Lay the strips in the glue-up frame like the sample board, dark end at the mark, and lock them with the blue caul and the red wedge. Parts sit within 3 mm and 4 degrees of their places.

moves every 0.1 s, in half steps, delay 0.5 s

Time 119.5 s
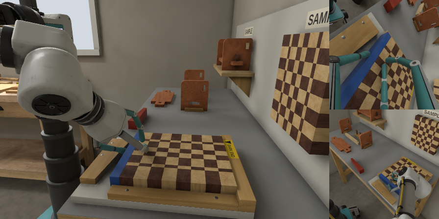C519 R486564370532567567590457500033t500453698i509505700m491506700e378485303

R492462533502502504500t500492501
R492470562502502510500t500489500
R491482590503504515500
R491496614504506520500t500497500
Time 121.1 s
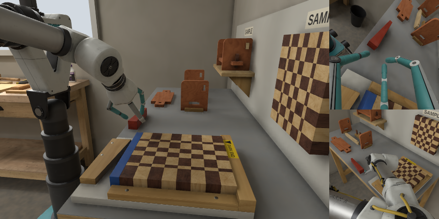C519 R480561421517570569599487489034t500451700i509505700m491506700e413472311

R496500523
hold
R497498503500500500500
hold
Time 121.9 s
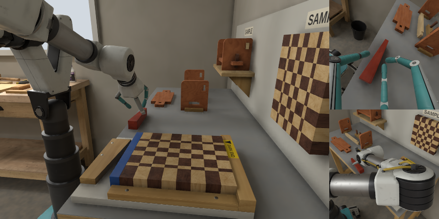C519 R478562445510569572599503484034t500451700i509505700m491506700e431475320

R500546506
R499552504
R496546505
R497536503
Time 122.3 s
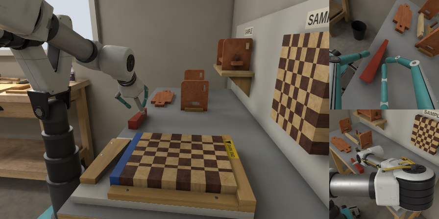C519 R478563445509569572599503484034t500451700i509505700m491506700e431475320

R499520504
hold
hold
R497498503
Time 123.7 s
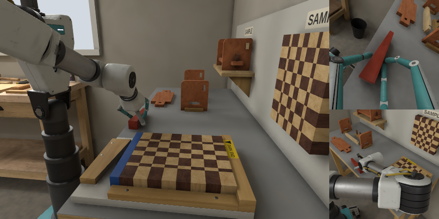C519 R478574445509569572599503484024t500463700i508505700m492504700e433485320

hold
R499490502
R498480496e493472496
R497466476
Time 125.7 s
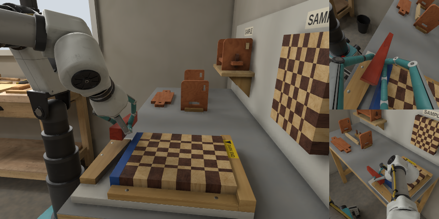C519 R474558386510569572599503483015t500466698i503502698m497502698e385482304

R491492379e493498499
R492494384e501498498
R491496394e508498499
R493498420
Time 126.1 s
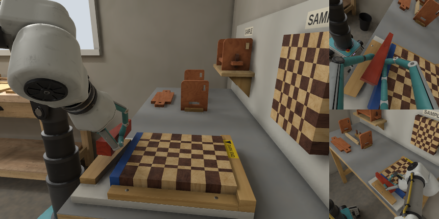C519 R473557363511568572599502483015t500466698i503502698m497502698e377484303

R496498449
R498500477
R498498493
hold
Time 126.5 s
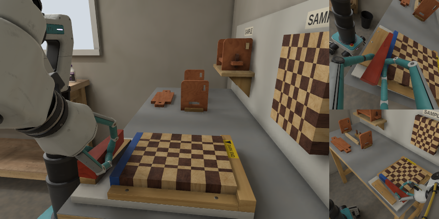C519 R471556341510568572599503483015t500466698i503502698m497502698e376484303

hold
hold
hold
R499496504500502500500
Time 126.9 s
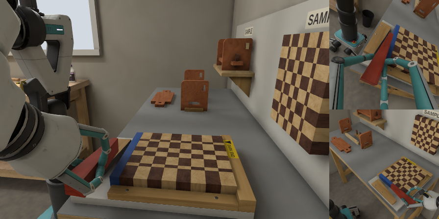C519 R471557334510568572599503484015t500466698i503502698m497502698e377484303

R500496503
hold
hold
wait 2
R495518506504500498500
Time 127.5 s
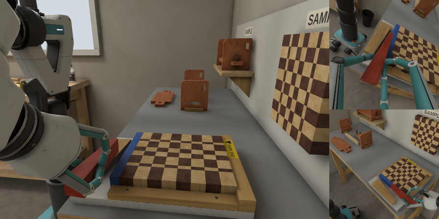C519 R471557334511568572598503483015t500466698i503502698m497502698e376484303

R493538508507500495500
R495550506
R496548505
R499538504
R497528503
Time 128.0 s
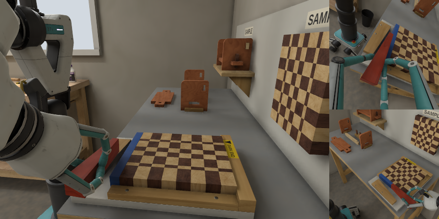C519 R471557334511568572598502483015t500466698i503502698m497502698e377484303

R499518502
R497510503
R497504503
hold
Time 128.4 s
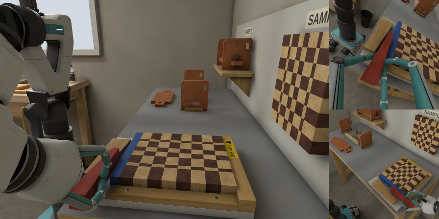C519 R471566335512566574599501483015t500466698i503502698m497502698e378486303

hold
hold
Rt500482501i506503502m494503501
Rt500480502
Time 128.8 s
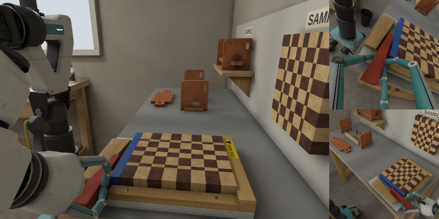C519 R471569335512566574598501483015t500466698i503502698m497502698e379487303

Rt500480501
Rt500487500
Rt500497499i501501500
R499498504t500502500
hold
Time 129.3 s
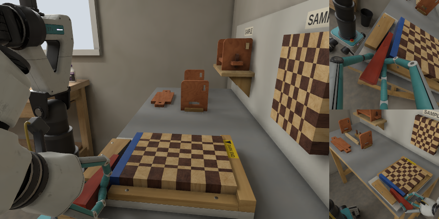C519 R471569335512566574598501483029t500452699i507503699m493503699e379487303

hold
Rm499501501
hold
Rm499502501
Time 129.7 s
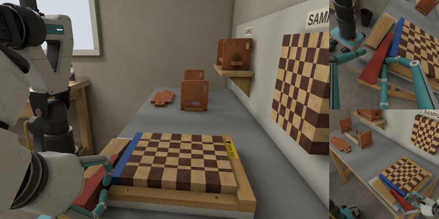C519 R471569335512566574598501483039t500443699i509505699m491505699e379487303

Rm499502501
Rm499503501
R499496502500498497500
R497488500499490489500
R496480499496480478500m499503500
R491468495493468462500m500503499
R487462491491458452500m501499499
R480464483490452444500m501498500
R476470476489450443500
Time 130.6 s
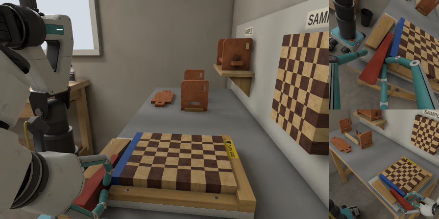C519 R471569335512566574599499485039t500444699i509505699m490505700e379487303

R471478472489448443500m500499500
R470480471490450444500
R477484472490454447500
R488488474491460455500
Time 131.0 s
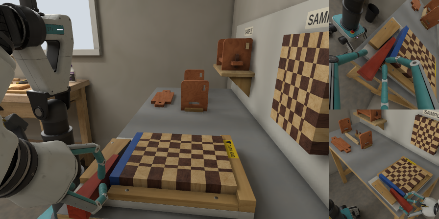C519 R469563333513566574596472509039t500444699i509505699m490507699e375487303

R514496481494472471500e531492498
R536504489e556490496
R546506505500496494500
R540504521
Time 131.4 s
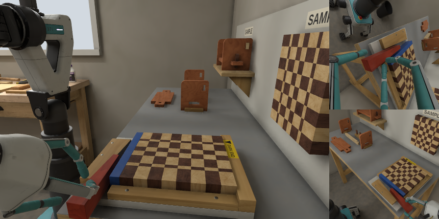C519 R464560327514567573573443538039t500444699i509505699m491506699e370488304

R526498543
R517496563
R514498573
R511498576
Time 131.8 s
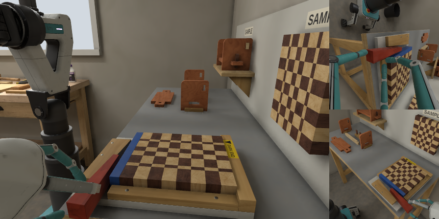C519 R469561324513567573560435548039t500444699i509505699m491506699e376486303

R511498576500500500500
R510496574
R509496566
R507496553t500500501e508496499
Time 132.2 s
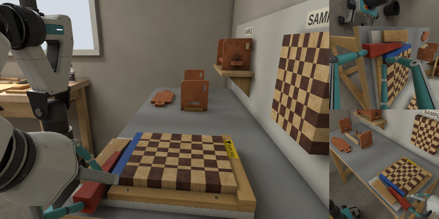C519 R473561333514567573559435548039t500444699i509505699m491506699e378486303

R506498542t500501501e506494500
R504498535
R502498525t500501500
R500498516t500500499
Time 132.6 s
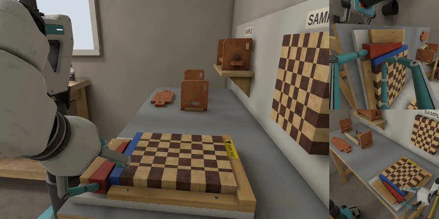C519 R476561346513567573559435548039t500444699i509505699m491506699e378487303

hold
Rt500499499
R499496504
hold
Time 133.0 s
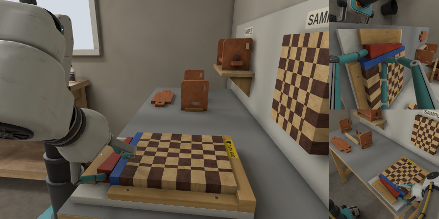C519 R477561352514567573560435548039t500445700i509505699m491506699e379486303

hold
R497498492t500501501
R494496482
R493484478
R496468480499502502500
R497450482500506506500
R500440482502512513500
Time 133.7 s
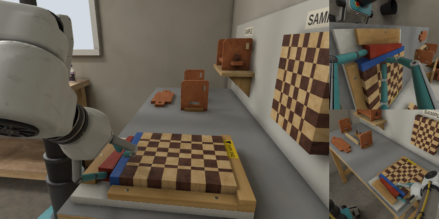C519 R477561353514566573559435548039t500443699i509505699m491506699e379486303

R500454487
R500474494
hold
hold
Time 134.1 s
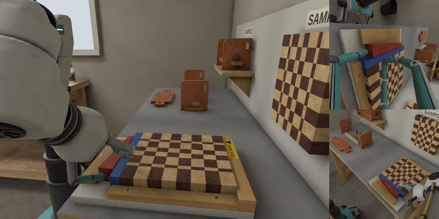C519 R476558349514567573560436547039t500444700i509505699m491506699e377485303

hold
R506484500504518517500t500519500i522513500m478512500
R514472496507536532500t500514500i527516500m473515500
R521466494510548543500t500502500i526515500m474515500
